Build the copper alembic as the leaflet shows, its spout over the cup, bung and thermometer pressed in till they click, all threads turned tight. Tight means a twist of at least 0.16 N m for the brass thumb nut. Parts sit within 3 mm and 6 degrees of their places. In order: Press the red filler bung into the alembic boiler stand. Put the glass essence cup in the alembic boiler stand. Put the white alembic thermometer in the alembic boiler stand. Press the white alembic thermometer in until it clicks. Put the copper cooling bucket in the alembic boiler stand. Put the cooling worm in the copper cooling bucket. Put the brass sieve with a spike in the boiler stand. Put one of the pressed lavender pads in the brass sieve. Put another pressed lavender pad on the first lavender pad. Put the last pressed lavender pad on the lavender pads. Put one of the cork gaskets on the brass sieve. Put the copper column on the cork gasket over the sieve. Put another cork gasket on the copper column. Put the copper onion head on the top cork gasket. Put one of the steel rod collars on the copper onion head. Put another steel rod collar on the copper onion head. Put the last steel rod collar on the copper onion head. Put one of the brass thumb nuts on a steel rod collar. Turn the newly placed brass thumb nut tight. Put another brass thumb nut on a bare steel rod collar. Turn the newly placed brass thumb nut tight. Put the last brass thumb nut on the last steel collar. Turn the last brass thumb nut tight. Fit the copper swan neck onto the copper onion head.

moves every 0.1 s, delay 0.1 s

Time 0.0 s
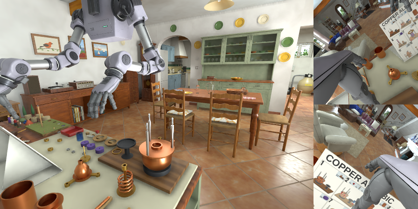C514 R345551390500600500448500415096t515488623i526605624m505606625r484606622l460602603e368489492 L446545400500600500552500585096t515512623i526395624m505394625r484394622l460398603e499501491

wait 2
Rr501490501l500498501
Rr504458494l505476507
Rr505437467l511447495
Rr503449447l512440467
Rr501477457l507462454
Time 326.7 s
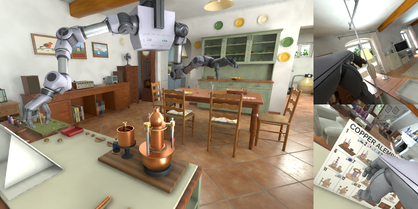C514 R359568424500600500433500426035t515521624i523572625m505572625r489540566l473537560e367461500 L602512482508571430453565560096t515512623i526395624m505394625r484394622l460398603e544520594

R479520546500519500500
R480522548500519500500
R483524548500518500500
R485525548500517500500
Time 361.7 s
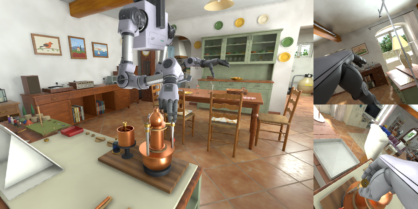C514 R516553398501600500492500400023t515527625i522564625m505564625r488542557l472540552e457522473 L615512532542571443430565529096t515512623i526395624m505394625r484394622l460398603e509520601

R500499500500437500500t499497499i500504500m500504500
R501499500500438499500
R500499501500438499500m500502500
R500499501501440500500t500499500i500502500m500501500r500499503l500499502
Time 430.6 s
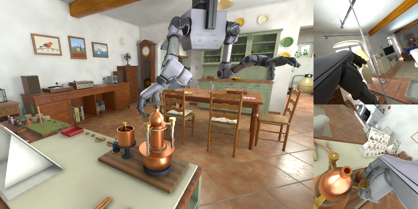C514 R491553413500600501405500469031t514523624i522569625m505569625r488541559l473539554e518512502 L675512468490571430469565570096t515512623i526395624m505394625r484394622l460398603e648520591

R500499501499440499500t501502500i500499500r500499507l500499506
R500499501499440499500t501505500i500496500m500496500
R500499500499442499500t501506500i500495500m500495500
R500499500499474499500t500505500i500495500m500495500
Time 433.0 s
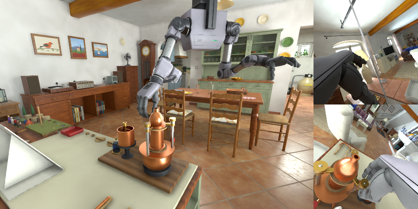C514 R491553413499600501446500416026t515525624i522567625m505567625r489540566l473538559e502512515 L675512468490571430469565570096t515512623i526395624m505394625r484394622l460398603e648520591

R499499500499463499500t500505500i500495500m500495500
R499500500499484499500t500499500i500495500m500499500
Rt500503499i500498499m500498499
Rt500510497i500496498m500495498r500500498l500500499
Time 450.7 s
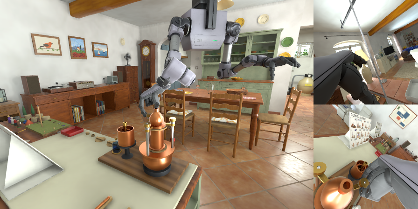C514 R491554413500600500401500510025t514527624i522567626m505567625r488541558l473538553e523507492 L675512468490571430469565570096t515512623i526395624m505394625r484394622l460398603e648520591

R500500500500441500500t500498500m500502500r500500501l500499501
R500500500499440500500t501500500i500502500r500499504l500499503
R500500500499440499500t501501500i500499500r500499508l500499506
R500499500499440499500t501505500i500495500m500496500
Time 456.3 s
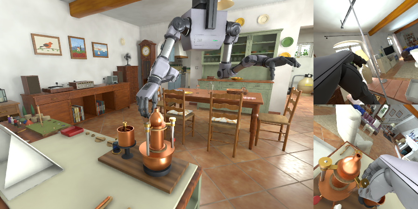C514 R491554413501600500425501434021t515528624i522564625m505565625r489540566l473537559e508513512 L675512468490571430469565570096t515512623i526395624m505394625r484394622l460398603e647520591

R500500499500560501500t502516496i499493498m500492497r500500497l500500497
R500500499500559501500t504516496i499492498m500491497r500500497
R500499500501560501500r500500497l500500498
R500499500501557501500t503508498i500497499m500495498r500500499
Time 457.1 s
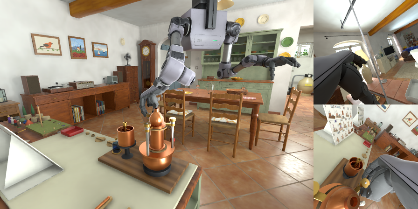C514 R491553412500600499419500558023t512528624i522566625m505567626r489540563l473537557e527495478 L675512468490571430469565569096t515512623i526395624m505394625r484394622l460398603e647520591

R501502502500449500500t500498500m500500499
R500500500500443500500i500502500m500502500
R500500500500440500500t500498500
R500500501500440500500t501499500m500502500
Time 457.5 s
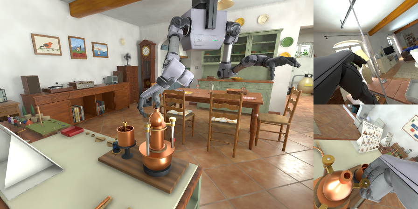C514 R492554413500600500400500494026t512526624i522567625m505568625r489540564l473537557e523508493 L675512468490571430469565570096t515512623i526395624m505394625r484394622l460398603e648520591

R499499500499442500500t502499500i500501500r500500501l500500501
R499499500499440500500t503501500i500499500m500499500r500500503l500500502
R500499500499442499500t502505500i500496500m500495500l500500502
R500499500499443499500t501504500
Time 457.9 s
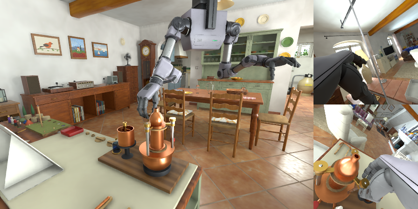C514 R492554413500600501446500416025t514527624i522567625m505567625r489540566l473537559e502512516 L675512468490571430469565570096t515512623i526395624m505394625r484394622l460398603e648520591

R500498500499462499500t501501500i500496500m500495500
R500499499499485499500t500498500i500495500m500500501
R501500499t500503499i500499499m500499499
Rt501511498i500497499m500496498r500500498l500500499
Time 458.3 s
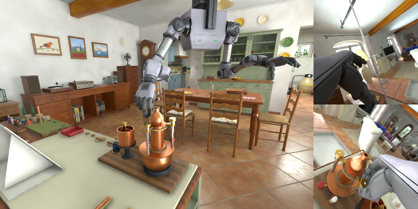C514 R492554413501600500477500403023t515526624i522563625m505565626r489540566l473537559e493509519 L675512468490571430469565570096t515512623i526395624m505394625r484394622l460398603e648520591

R499499500500500500500t501514497i500497499m500494498r500500497l500500497
R500499500i500496499
R500499499500510500500t501512497i500494499m500493498r500500497
R499500500500532500500m500493497r500500497l500500498
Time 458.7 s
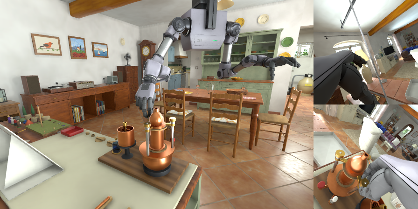C514 R492554413501600500472500404020t515529624i522563625m505564625r489540563l473537556e494509519 L675512468490571430469565570096t515512623i526395624m505394625r484394622l460398603e647520591

R499500500500550501500t501513496l500500498
R499500500501558501500t503515496i500494498m500493497r500500497l500500498
R499500500501559501500t506517495i499493497m500492496l500501498
R500500499500559501500i499492497m500493497r500501497l500501498
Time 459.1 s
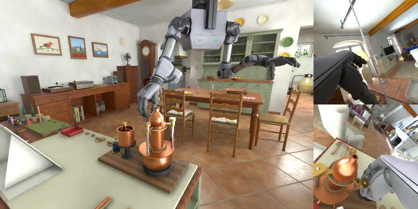C514 R491554413501600500413501450019t511529624i522564625m505563625r489540559l473538554e513513508 L675512468491571430469565570096t515512623i526395624m505394625r484394622l460398603e647520591

R500500500501559501500t507517495r500501497l500501498
R500499499501558500500t508517495m500494498l500501498
R500499498501558500500t506509498i500495499m500497499r500500499l500500499
R500499498500554501500t501500500i500499500m500501500r500499502l500500501
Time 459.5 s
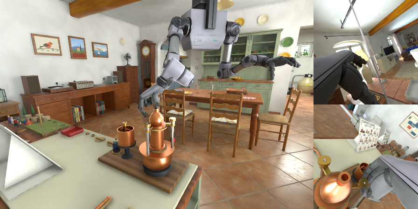C514 R491554413501600500405501531019t510530624i522564625m505562624r488541557l473539552e525503487 L675512468491571430469565570096t515512623i526395624m505394625r484394622l460398603e647520591

R500499499500543501500t500499500i500501500m500501500
R500500500501507500500t500499500
R500500500501471499500m500500499
R501502502500450499500t500499500i500501500
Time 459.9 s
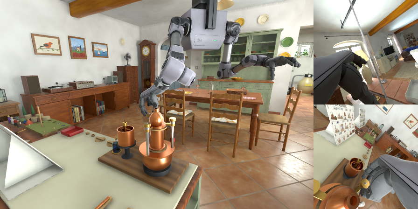C514 R491554413500600500411500545023t510528624i522565625m505565625r489540559l473539553e526499482 L675512468490571430469565570096t515512623i526395624m505394625r484394622l460398603e647520591

R500501501500444500500t500497500i500503500m500502500
R500500500500442500500t500497500i500503500m500503500
R500500500500441500500i500502500
R500500500499442500500t502499500m500502500r500500503l500499503
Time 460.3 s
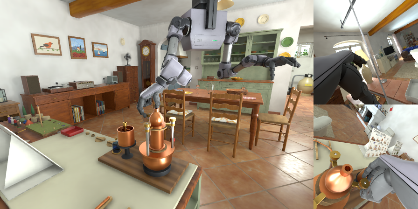C514 R491554413500600501406500467028t510525624i522568625m505568624r489540559l473539553e517512503 L675512468490571430469565570096t515512623i526395624m505394625r484394622l460398603e648520591

R500500501499440499500t505502501i500499500m500501501r500500507l500499507
R500500501499441499500t504505501i500496500m500497501
R500499500499443499500i500495500r500500504
R500499500499460499500t501506500i500495500m500495500
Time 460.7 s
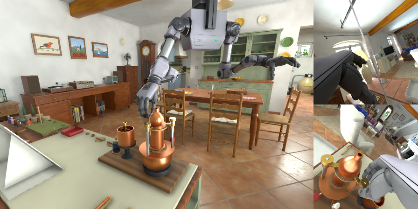C514 R492554413499600500463500407023t515528625i522566625m505566625r489540566l473538560e497511518 L675512468490571430469565570096t515512623i526395624m505394625r484394622l460398603e648520591

R499499500499484499500t500500499i500500499m500495500
Ri500501500m500495500
R500500500500500499500t500508498i500496499m500498499l500500499
Rt501514497i499493499m500496498r500500497l500500497
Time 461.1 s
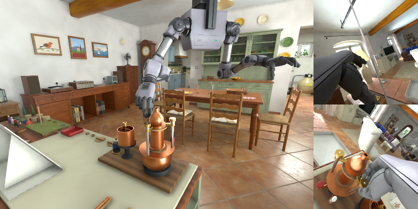C514 R491553413500600500477500403022t515528624i522565625m505563626r489540566l473538560e493508519 L675512468490571430469565570096t515512623i526395624m505394625r484394622l460398603e648520591

R500500500500501500500t501512498i500494499m500497498
R500501499500519500500t501512497m500495498r500500497
R500501499501541499500t501514496i499493498r500500497l500500498
R500501499501555499500t502516496m500494498l500500498
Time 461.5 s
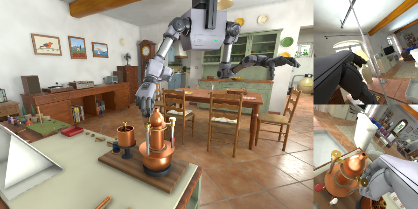C514 R492554413501600500452500412019t513529624i522564625m505564625r489540562l473538557e500511517 L675512468490571430469565570096t515512623i526395624m505394625r484394622l460398603e647520591

R499501499500559500500t505517495i499492498m500493497r500500497l500500498
R500501499500560501500t508519495m500492497r500501497l500500498
R501501498501559501500i499491497m500494497l500501498
R501500498501560501500t511519494m500495498r500501497l500501498
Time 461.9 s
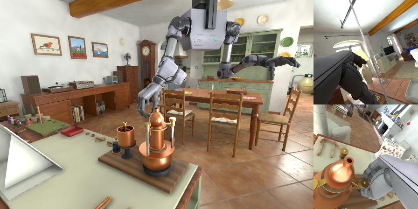C514 R491554413501600500405501468018t510530624i522564625m505561624r488541559l473538554e514513506 L675512468491571430469565570096t515512623i526395624m505394625r484394622l460398603e647520591

R501499498501559501500t509516496i499492498m500496499
R500499499501557501500t504507498i500497499m500497499r500500499
R500500501501554501500t498500500i500501500m500497499r500500502l500499501
Rm500497499
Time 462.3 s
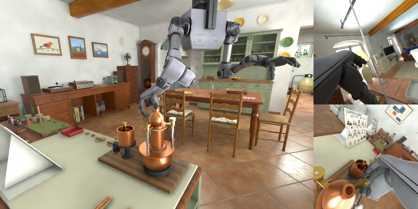C514 R491554413500600499416501554020t511529624i522564625m505565625r488541557l473539553e527497479 L675512468490571430469565570096t515512623i526395624m505394625r484394622l460398603e647520591

R501499501500492500500t499499500i500501500m500498499
R501501501500460500500i500501500m500499499
R501501501500446500500t500498500i500502500m500500499
R500500499500441500500t501495499i500505500m500504499r500499501l500500501
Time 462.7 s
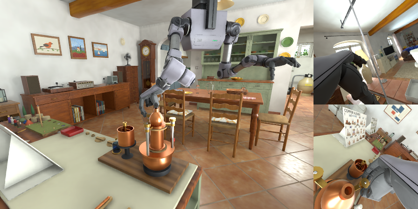C514 R491554413500600500405500531023t510527624i522566625m505565625r488542559l473538554e526501484 L675512468490571430469565570096t515512623i526395624m505394625r484394622l460398603e647520591

R500499500500440500500t503496500m500505500r500499504l500500503
R500500501500442500500t504498500i500502500r500499505l500500504
R500500500499442500500m500501501r500499505l500500504
R500500500499441499500t503504500i500497500m500498500r500500504l500500503
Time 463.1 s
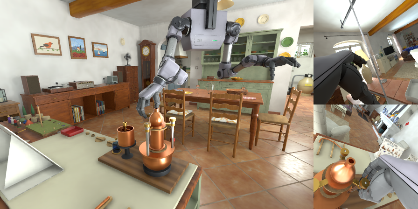C514 R491554413500600501420500440031t513524624i523570625m505570625r489540564l473538558e511513510 L675512468490571430469565570096t515512623i526395624m505394625r484394622l460398603e648520591

R500500500499441499500t502506500i500495500m500495500
R499499500499449499500t501505500i500495500m500495500r500500501
R499499500499471499500t500504500i500495500m500495500
R500499500500490499500t500499500i500495500m500495500
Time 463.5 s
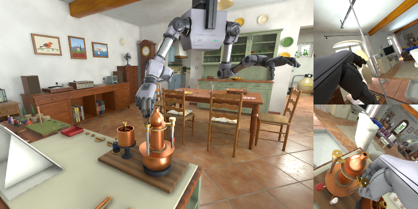C514 R491554413499600500476500403022t515528625i522565626m505565625r489540566l473538559e494509519 L675512468490571430469565570096t515512623i526395624m505394625r484394622l460398603e648520591

Rt500501500i500499500m500499500
Rt500508498i500496499m500497499r500500499l500500499
R500501500500508499500t501515496i500494498m500494497r500500497l500500497
R500501499500529499500t501515496i499493498
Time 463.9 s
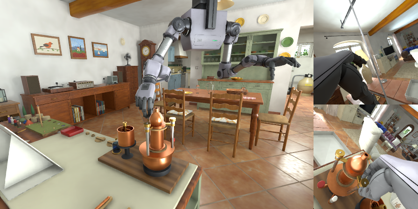C514 R491554413500600500474501403020t515529624i522564626m505564625r489540565l473538558e494509518 L675512468490571430469565570096t515512623i526395624m505394625r484394622l460398603e647520591

R500500499499549500500t501513497m500493498r500500497
R500500499499558500500t503514497i499493498m500493498r500500497l500500498
R499500500500559501500t506516496i499493498m500491497l500500498
R498501501501560501500t506518495m500489495r500500497l500500498
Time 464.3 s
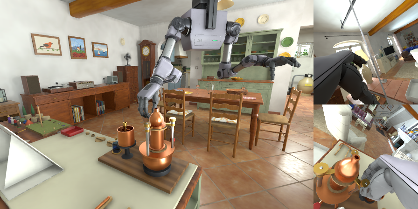C514 R491554413501600499415500448019t512529624i522562625m505564626r489540561l473538555e512513509 L675512468491571430469565570096t515512623i526395624m505394625r484394622l460398603e647520591

R499501500501559501500i499493498l500501498
R499500501501560501500t508518495r500501497l500501498
R499501503502558500500t504512497i500496499m500492497r500500499l500500499
R500501503501554500500t500502500i500499500m500498500r500500501l500499501
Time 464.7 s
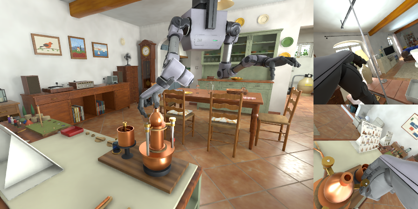C514 R491554412500600498404501528018t515530624i522561625m505565626r488541558l473539553e525504487 L675512468491571430469565570096t515512623i526395624m505394625r484394622l460398603e647520591

R501501504501548500500t498499500i500502500m500500501
R502501505502518500500t498498500m500499500
R502501502501481500500i500501500m500501500
R502503502500456499500t499499500i500501500m500501499
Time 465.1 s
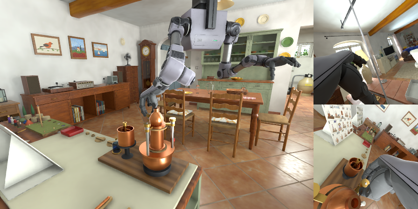C514 R491554413499600499415500552023t513527625i522564625m505566627r489540559l473538554e527498480 L675512468490571430469565570096t515512623i526395624m505394625r484394622l460398603e647520591

R501502501500445499500t499496499i500503499m500504499
R500500500500441500500t500496499i500505499r500500503l500500502
R500500500500441500500t502497500r500500504l500500504
R500500500500440500500r500500505l500500504
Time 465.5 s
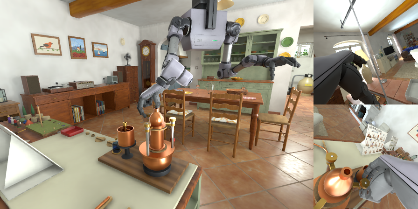C514 R492554413500600500403500475031t513524624i522569625m505570626r489540562l473538556e518512501 L675512468490571430469565570096t515512623i526395624m505394625r484394622l460398603e648520591

R499499500499441500500i500500501m500499500l500500503
R500499500499441499500t501503500i500498501m500496500r500500503l500500502
R500499500499439499500t501506500i500496500m500494500
R501498500499451499500i499494500m500494500r500500501
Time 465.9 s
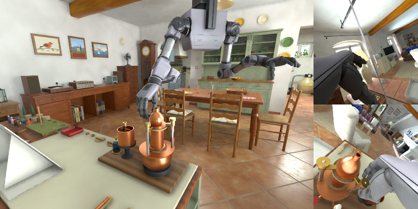C514 R491554413500600501454501411026t515526624i522568626m505567626r489540566l473538559e500511516 L675512468490571430469565570096t515512623i526395624m505394625r484394622l460398603e648520591

R500498500498473499500t500505500i499494500m500494500
R501499499499491499500t500499500i500495500m500494500
Rt500504499i500498499m500498499
Rt500511497i500496498m500496497r500500498l500500498
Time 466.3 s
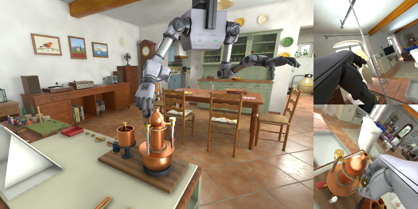C514 R491554413500600500476500403021t515527625i522564626m505562626r489540566l473538560e493509519 L675512468490571430469565570096t515512623i526395624m505394625r484394622l460398603e648520591

Rt501517495i500494498m500494496r500500497
R501499500499510500500t501513497i500495499m500495498r500500497l500500497
R501499499500532500500t501513497m500494498r500500497
R501499499500550500500i500494498r500500497l500500498
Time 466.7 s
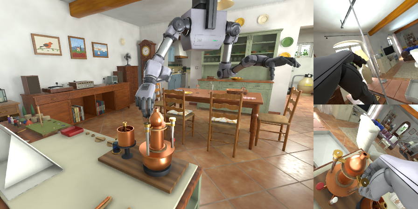C514 R491554413501600500466500406019t515529624i522564625m505563626r489540563l473538557e494509519 L675512468490571430469565570096t515512623i526395624m505394625r484394622l460398603e647520591

R500499499500558501500t503514496i500494498m500492497r500500497l500500498
R499499500500559501500t507516495i500494498m500490496r500500497l500500498
R500500500501559501500t507517495r500501497l500500498
R500500500501560501500i499494498l500501498
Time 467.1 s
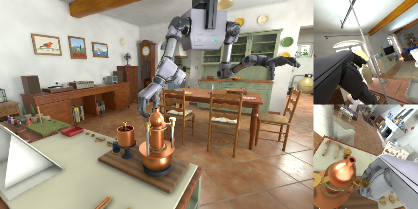C514 R491554413501600499405501468020t512529624i522563625m505564626r488541559l473538554e517512503 L675512468491571430469565570096t515512623i526395624m505394625r484394622l460398603e647520591

R500500500501561501500r500501498l500501498
R500499501501559501500t503509498i500497499m500494498r500500499l500500499
R500500502502554500500t499500500i500501500m500499500r500499501l500499501
R501500504502544500500t498498500m500499499
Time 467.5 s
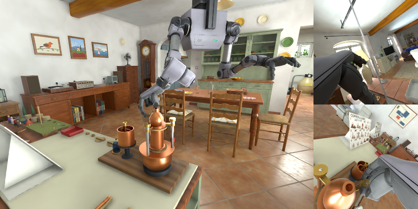C514 R491554413500600499412500548020t513529624i522564625m505565626r488541557l473538553e527499482 L675512468490571430469565570096t515512623i526395624m505394625r484394622l460398603e647520591

R501500501501511500500i500501500
R501500501500475500500t500499500m500500499
R501502502500453500500t500498500i500501500m500500499
R501501500500445500500t500496500i500503500m500504500
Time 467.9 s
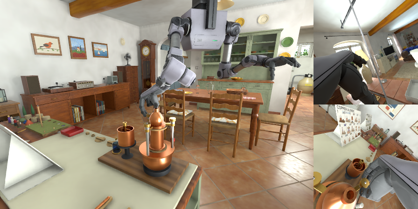C514 R491554413500600500409500541023t512527624i522566625m505566626r489540559l473537554e527499481 L675512468490571430469565570096t515512623i526395624m505394625r484394622l460398603e647520591

R500500500500441500500i500503500
R500500501500441500500
R500500500499440500500t501500500r500500503l500500503
R500499500499442500500t503501500m500499499r500500507l500500506
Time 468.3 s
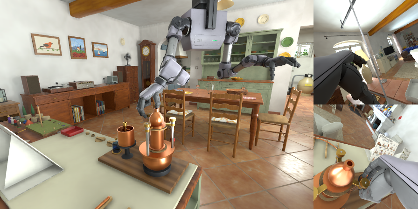C514 R492554413500600500413500451030t512524624i522569625m505570626r489540559l473537555e514513507 L675512468490571430469565570096t515512623i526395624m505394625r484394622l460398603e648520591

R500499500499441500500t503505500i500497500m500495499r500500507
R500499500499440499500i500496500m500495500
R500498500499455499500t500504500i500496500m500496500
R499498500499478499500t500499500i500496500m500495500
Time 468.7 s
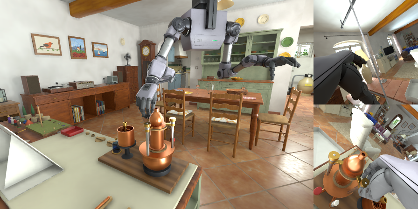C514 R492554413500600500467500406023t515528624i522566625m505566625r489540566l473537560e499511517 L675512468490571430469565570096t515512623i526395624m505394625r484394622l460398603e648520591

Ri500496500m500501500
Ri500495500m500501500
Rt500504499i500499499m500498499
Rt501510498i500496498m500494498r500500498l500500498
Rt501510498m500494498r500500497
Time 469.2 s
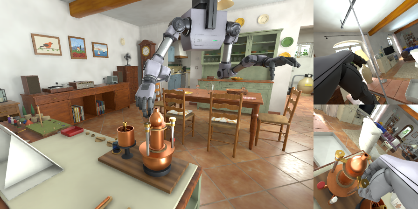C514 R492554413500600499477499403022t515527624i522563625m505565625r489540566l473537560e493509519 L675512468490571430469565570096t515512623i526395624m505394625r484394622l460398603e648520591

R500501501t500508498l500500497
Rt500509498i500495499r500500497
Rt501511498m500494498r500500497l500500498
Rl500500498
Rr500500497l500500498
